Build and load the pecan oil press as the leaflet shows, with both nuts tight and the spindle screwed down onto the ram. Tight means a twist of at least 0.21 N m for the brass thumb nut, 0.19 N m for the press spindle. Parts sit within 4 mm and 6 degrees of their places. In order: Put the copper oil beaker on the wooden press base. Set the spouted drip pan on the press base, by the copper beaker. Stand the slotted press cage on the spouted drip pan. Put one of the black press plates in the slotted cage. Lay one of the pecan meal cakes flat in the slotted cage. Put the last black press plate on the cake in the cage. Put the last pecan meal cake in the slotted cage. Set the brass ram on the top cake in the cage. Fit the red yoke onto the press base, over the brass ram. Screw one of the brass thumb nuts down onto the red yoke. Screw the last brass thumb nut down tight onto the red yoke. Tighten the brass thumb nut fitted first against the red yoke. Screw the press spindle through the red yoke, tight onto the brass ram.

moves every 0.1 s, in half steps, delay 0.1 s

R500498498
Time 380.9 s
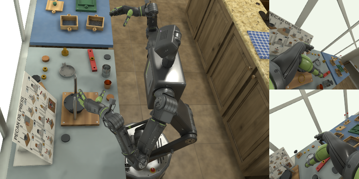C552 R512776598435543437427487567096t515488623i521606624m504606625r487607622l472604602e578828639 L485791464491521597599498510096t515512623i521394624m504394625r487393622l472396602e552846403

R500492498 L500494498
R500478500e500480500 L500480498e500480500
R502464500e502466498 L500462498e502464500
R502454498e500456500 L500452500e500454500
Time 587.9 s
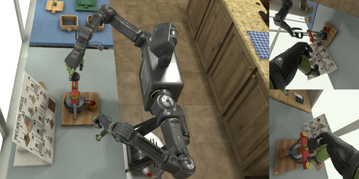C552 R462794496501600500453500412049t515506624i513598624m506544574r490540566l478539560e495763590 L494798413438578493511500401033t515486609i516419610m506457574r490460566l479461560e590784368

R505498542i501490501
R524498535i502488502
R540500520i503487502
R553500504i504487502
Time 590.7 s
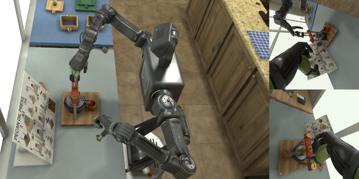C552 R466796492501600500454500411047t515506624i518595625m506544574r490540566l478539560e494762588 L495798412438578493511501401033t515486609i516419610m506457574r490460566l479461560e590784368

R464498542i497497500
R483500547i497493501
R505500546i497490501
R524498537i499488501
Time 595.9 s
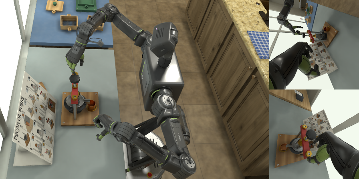C552 R460797505501600500452500412040t515506624i516579625m506544574r490540566l478539560e497766596 L495798413438578493511500401033t515486609i516419610m506457574r490460566l479461560e590784368

R480498440i499508500
R504498437
R526498447i500502500e488482463
R533496466
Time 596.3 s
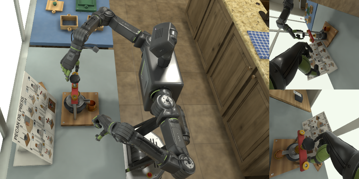C552 R459798491501600500453501412043t515506624i515587625m506544574r490540566l478539560e492764585 L494798412438578493511500401033t515486609i516419610m506457574r490460566l479461560e590784368

R522498486
R508500497500494500500
R500502502500468500500
R500500502500440500500
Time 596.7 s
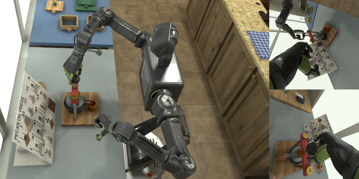C552 R462798489501600500462500408044t515506624i515587625m506544574r490540566l478539560e492764583 L495798413438578493511500401033t515486609i516419610m506457574r490460566l479461560e590784368

R502500502500426500500
R502498502500422500500
R502498502500422500500
R502498502500428500500e486514450
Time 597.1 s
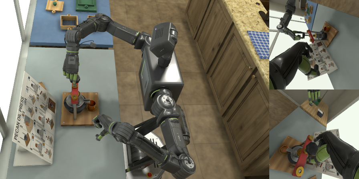C552 R462798489501600500518500402044t515506624i515587625m506544574r490540566l478539560e487772576 L495798413438578493511500401033t515486609i516419610m506457574r490460566l479461560e590784368

R502498502498456500500
hold
R503498506500498502500
hold
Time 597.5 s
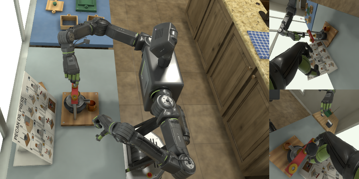C552 R462798489500600500537499407044t515506624i515587625m506544574r490540566l478539560e486773572 L495798413438578493511500401033t515486609i516419610m506457574r490460566l479461560e590784368

R503498504500500500500t500504500i500495500
hold
Rt500504500i500495500
R503500504t500504500i500495500
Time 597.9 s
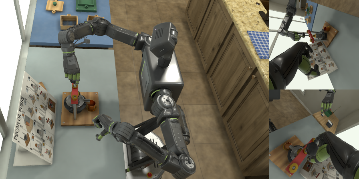C552 R462798489501600500537499407038t515510624i515582625m506544574r490540566l478539560e486773572 L495798413438578493511500401033t515486609i516419610m506457574r490460566l479461560e590784368

Rt500504500i500495500
Ri500495500
Rt500503500i500495500
Rt500504500i500501500
Rt501504500i501495500
Rt502516498i502483497m500500498r500500498l501500498
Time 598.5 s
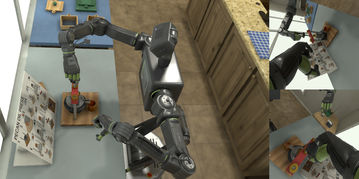C552 R462798489501600500537499407032t515514625i515578625m506544574r490540566l478539560e486773572 L495798413438578493511500401033t515486609i516419610m506457574r490460566l479461560e590784368

R503498504500504500500t502527494i503471493m500500497r500500497
R503498504500524500500t502531493i503468491m500500497r500500497l501501497
R503498504500546500500t503532492i504467490m500500497r500500497
R501498504500556500500m500500497r500500497l501500498
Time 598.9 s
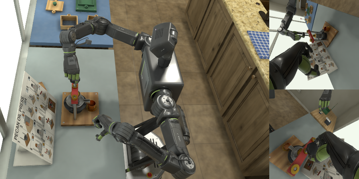C552 R462798489501600500520500402029t512516624i515576625m507544571r490540562l479540557e487772576 L495798412438578493511500401033t515486609i516419610m506457574r490460566l479461560e590784368

R499498504500556500500m500500497r500500497l500500498e513478532
R499498504498542502500t509532492m500500497r500500497l500500498
R501498504498528502500
R499498504500520500500t511532492m500500497r500501497l500501498
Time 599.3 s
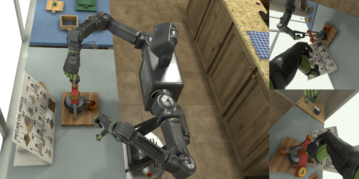C552 R462798489500600499490499401028t509516624i518576626m507544567r490540559l479540554e490769582 L495798412438578493511500401033t515486609i516419610m506457574r490460566l479461560e590784368

R500498502500492500500
Rt512532492m500500497l500501498
hold
Rt510532491i502468490m500501498r499501499l500501498
